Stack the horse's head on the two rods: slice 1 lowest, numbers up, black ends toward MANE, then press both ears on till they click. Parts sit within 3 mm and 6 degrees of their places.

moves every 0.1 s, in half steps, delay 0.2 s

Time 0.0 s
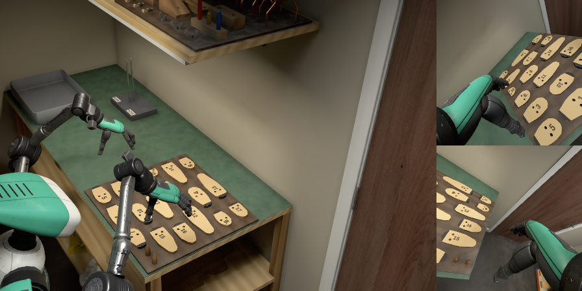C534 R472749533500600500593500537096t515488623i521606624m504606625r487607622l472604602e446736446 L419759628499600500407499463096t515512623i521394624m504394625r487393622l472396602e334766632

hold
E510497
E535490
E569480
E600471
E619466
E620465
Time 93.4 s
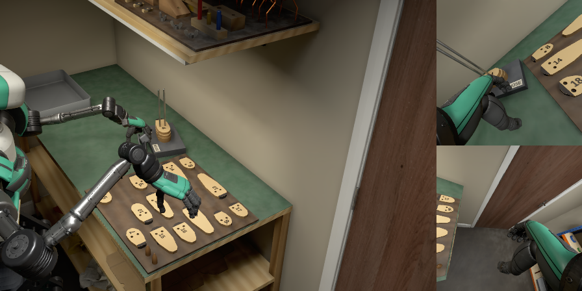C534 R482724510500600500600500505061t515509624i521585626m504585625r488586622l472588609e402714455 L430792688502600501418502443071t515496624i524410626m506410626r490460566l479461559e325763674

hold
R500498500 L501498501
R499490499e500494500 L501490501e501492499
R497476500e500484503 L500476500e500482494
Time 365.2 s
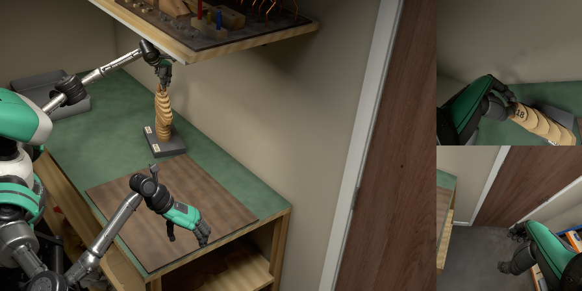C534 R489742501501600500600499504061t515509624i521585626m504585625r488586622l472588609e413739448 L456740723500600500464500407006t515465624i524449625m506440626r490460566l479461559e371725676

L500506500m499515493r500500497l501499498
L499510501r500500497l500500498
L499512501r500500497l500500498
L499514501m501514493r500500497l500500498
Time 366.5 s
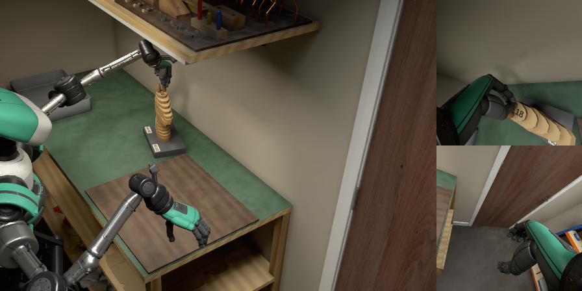C534 R489742501501600500600499504061t515509624i521585626m504585625r488586622l472588609e413739448 L455741722501600501464501407000t517461623i522451623m506440625r490458556l478458551e370725676

Lt496492498i500501500m500506498r500499500
L497496500t496494498i500499501m500505498
Lm500506498
Lt497495498m500504498
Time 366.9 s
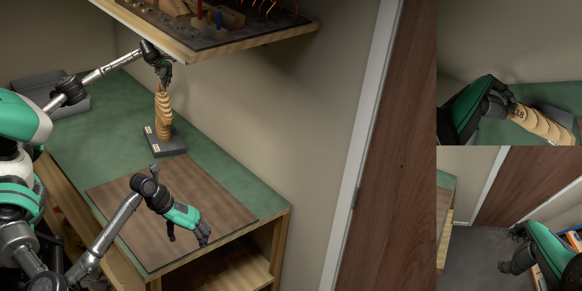C534 R489742501501600500600499504061t515509624i521585626m504585625r488586622l472588609e413739448 L456740722500600500464500407002t516462624i523451624m506440625r490457556l478458551e371725676

Lt499498500m500501500
L499496501t500501500m500499500
Li500499500m500498500
Lt500501500i500498500m500498500
Lt500502500i500497500m500497500
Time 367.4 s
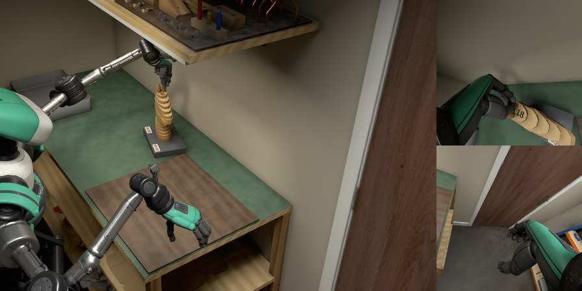C534 R489742501501600500600499504061t515509624i521585626m504585625r488586622l472588609e413739448 L456740723500600500464500407004t516464625i523450624m507440626r490457556l478458551e371725676

L499496501t499506500i501492500m500494500r500501501l500501501
L499478501t499512499i501484501m500490500r500500503
L497458497t499515499i501480501m500486500r500501504l501502505
L491444489t499515500i500480501m500485500r500503505l501501503
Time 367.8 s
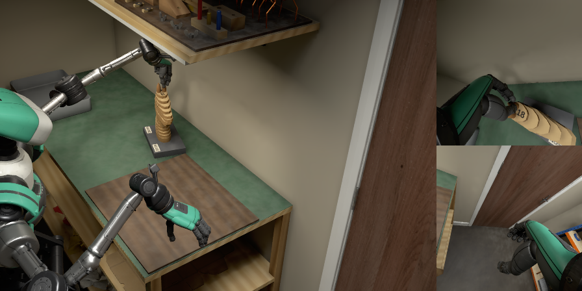C534 R489742501501600500600499504061t515509624i521585626m504585625r488586622l472588609e413739448 L455739723500600500464500407011t516467625i523446624m507436625r490457556l478458551e371724676

L481442480m500491500r500502506l501501505
L458456462m500498500r500500503l500501504
L436476445r500500503l500501504e435512536
L420490433i500499500r500500502l500500502e421518537
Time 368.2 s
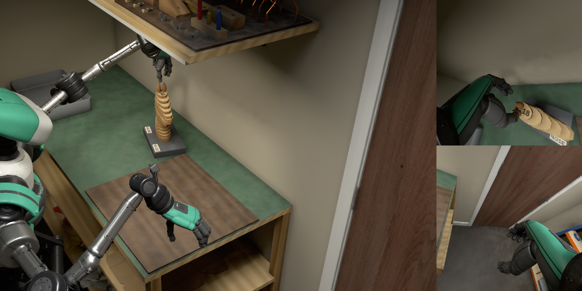C534 R489742501501600500600499504061t515509624i521585626m504585625r488586622l472588609e413739448 L454729721500600500464500407048t515484624i524423625m507420626r490460562l479460555e372720674

L417494428e424516531
L420496428
L427494431
L442498445
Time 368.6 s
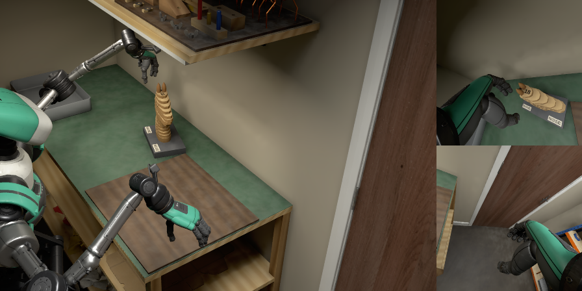C534 R489742501501600500600499504061t515509624i521585626m504585625r488586622l472588609e413739448 L439726708500600501464501407050t515486624i524421625m507421626r490459565l478461559e358723681

L458498462
L479500481
hold
hold
